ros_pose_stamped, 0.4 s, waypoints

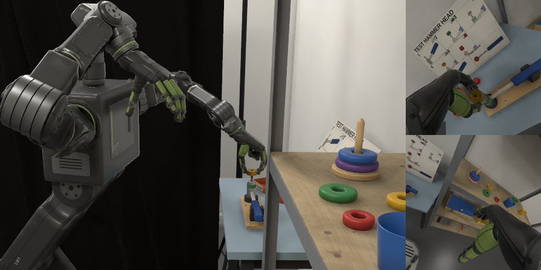R 270 -220 424, 0 0 -100, 100 -1 0, 96, tips 15 -12 123, 21 106 124, 4 106 125, -13 107 122, -28 104 102. L 427 336 123, 0 0 -100, -98 -18 0, 29, tips 15 -23 125, 23 -67 125, 7 -66 125, -10 -42 56, -22 -41 51. Base. Camera 591 -1173 636, -21 94 -25, 98 22 1
right_pose: {position: {x: 0.2695, y: -0.2201, z: 0.4239}, orientation: {x: -0.711, y: -0.703, z: 0.000, w: 0.001}}
right_gripper: {position: 0.0960}
right_thumb: {thumb_x: 0.0150, thumb_y: -0.0121, thumb_z: 0.1231}
right_index: {index_x: 0.0211, index_y: 0.1057, index_z: 0.1242}
right_middle: {middle_x: 0.0040, middle_y: 0.1063, middle_z: 0.1253}
right_ring: {ring_x: -0.0125, ring_y: 0.1067, ring_z: 0.1216}
right_little: {little_x: -0.0281, little_y: 0.1044, little_z: 0.1022}
left_pose: {position: {x: 0.4269, y: 0.3362, z: 0.1229}, orientation: {x: -0.768, y: 0.640, z: -0.002, w: 0.001}}
left_gripper: {position: 0.0286}
left_thumb: {thumb_x: 0.0149, thumb_y: -0.0229, thumb_z: 0.1246}
left_index: {index_x: 0.0235, index_y: -0.0671, index_z: 0.1254}
left_middle: {middle_x: 0.0067, middle_y: -0.0659, middle_z: 0.1255}
left_ring: {ring_x: -0.0104, ring_y: -0.0421, ring_z: 0.0561}
left_little: {little_x: -0.0217, little_y: -0.0410, little_z: 0.0514}
base: {forward: 0.0000, left: 0.0000, turn_left: 0.000}

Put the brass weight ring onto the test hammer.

right_pose: {position: {x: 0.2695, y: -0.2203, z: 0.4239}, orientation: {x: -0.707, y: -0.707, z: 0.000, w: 0.001}}
right_thumb: {thumb_x: 0.0149, thumb_y: -0.0120, thumb_z: 0.1231}
right_ring: {ring_x: -0.0126, ring_y: 0.1067, ring_z: 0.1216}
left_pose: {position: {x: 0.4274, y: 0.3370, z: 0.1155}, orientation: {x: -0.768, y: 0.640, z: -0.003, w: 0.002}}
left_gripper: {position: 0.0141}
left_thumb: {thumb_x: 0.0159, thumb_y: -0.0366, thumb_z: 0.1218}
left_index: {index_x: 0.0225, index_y: -0.0603, index_z: 0.1236}
left_middle: {middle_x: 0.0065, middle_y: -0.0600, middle_z: 0.1236}
left_ring: {ring_x: -0.0106, ring_y: -0.0423, ring_z: 0.0557}
left_little: {little_x: -0.0210, little_y: -0.0402, little_z: 0.0521}
base: {forward: 0.0001, left: -0.0003, turn_left: 0.000}
